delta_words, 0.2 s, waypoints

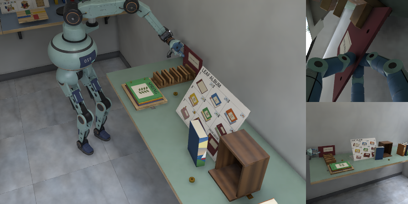R 206 1106 1960, 49 14 -86, 87 -2 50, 1, tips 0 -10 146, 6 5 146, -5 5 146. Base. Camera 1198, 0 61 79, 100 0 0

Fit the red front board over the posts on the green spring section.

R up 7 tipaway 2 tipleft 1 open 38t500531477i465479465m534479464 B500500500
